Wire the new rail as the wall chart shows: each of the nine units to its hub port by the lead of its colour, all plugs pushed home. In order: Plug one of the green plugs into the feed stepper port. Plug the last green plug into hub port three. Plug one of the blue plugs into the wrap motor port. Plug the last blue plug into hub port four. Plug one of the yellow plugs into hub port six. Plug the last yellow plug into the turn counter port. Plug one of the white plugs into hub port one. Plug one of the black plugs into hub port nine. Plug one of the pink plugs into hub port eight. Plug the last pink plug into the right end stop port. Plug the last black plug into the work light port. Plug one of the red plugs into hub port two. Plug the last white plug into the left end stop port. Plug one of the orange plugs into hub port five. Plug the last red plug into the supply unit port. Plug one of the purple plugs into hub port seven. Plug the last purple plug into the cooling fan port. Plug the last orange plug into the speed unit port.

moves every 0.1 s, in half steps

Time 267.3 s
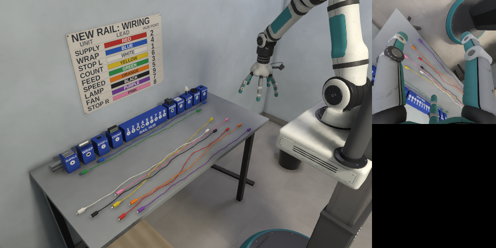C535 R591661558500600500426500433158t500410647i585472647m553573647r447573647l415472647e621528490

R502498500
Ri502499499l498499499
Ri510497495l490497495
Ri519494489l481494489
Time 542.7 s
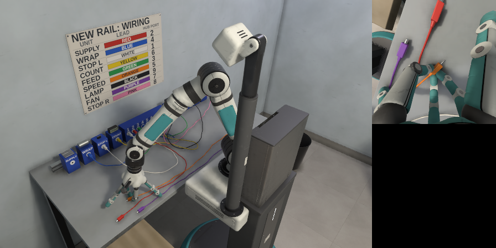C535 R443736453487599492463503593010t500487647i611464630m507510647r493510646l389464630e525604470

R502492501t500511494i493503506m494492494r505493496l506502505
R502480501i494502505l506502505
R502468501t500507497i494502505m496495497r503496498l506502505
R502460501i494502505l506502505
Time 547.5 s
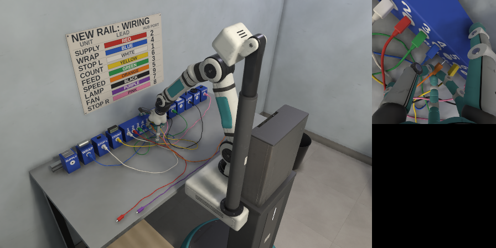C535 R455727569467590530580510559010t500487647i600467639m508511647r493511646l400468639e532605497

Ri503499498l497499498
Rt500503498i503499498l497499498
Rm498497498
Ri502499499l498499498
R499500502
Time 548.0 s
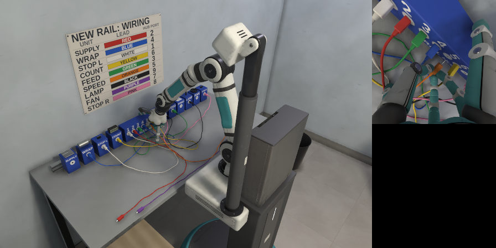C535 R455727569467590530580510559010t500487647i605466636m508511647r493511646l397466637e532605497

R494502508500498502500i501500499l498500499
R490500511i503499497
R492496510
R494492508500500498500
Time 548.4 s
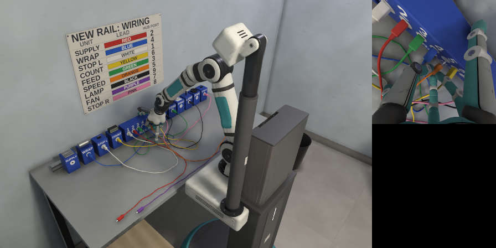C535 R453727570467590530580510559010t500487647i603466637m504511646r491510647l395466636e531606498

R495490505497500497500t500504499r502499499l500499499
R497488505497500497500
R499490504495500497500
R499488504495498497500l499500500
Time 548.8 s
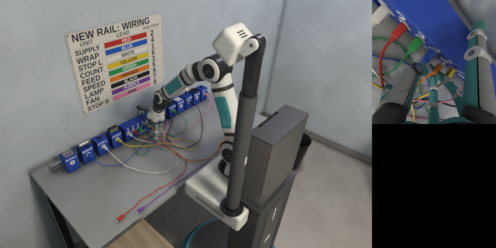C535 R453725571470592527580509559011t500487647i603466637m505511646r490511647l395466635e530606498

R497488505497498497500i505498496
R497490505
Rm500497499l499500499
R502496501500500500500
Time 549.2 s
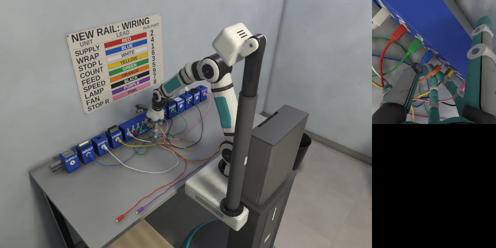C535 R452724571471592526580508559011t500487648i607465634m506511646r491512647l394466635e530606499

hold
hold
hold
hold
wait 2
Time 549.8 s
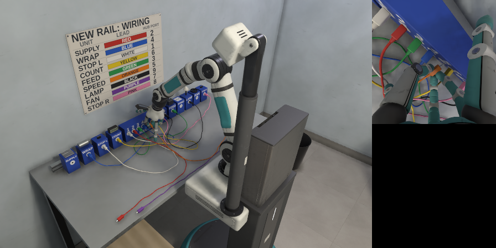C535 R452724571471592526580508559011t500487648i608464634m506511646r492512647l396466637e530606499

hold
hold
hold
hold
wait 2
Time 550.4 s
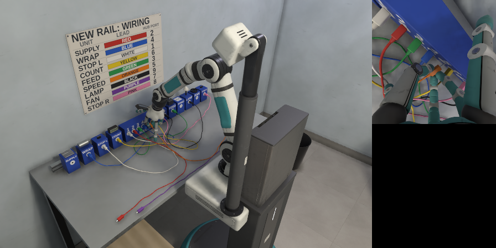C535 R452724571471592526580508559010t500487647i608464634m506510646r492511647l396466637e530606499

R505498497l496498497
R509498494t500504498m499497499
R509498494498488500500
R508498498498476500500i500501500l499500499
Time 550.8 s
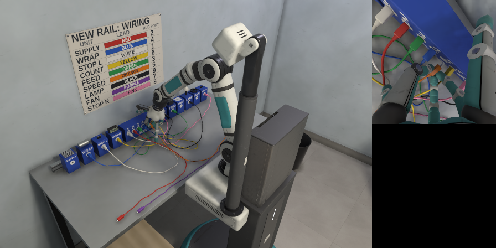C535 R453724571471592525579509560011t500487648i608464634m506511647r492512647l393465634e531606498

R507498502498472500500
R505500503498472500500l501501501
R504500501500482500500i498500501l502501502
Ri497501502
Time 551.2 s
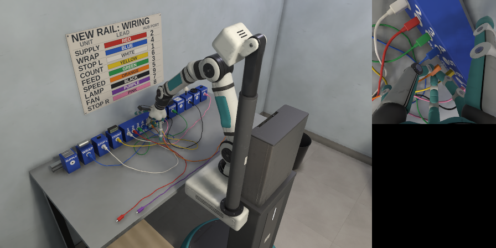C535 R454724571467593518566509575011t500487648i608465634m506511647r492512647l393465634e532606500

Ri497501502l501500500
Ri498501502l499499499
R502498500
hold
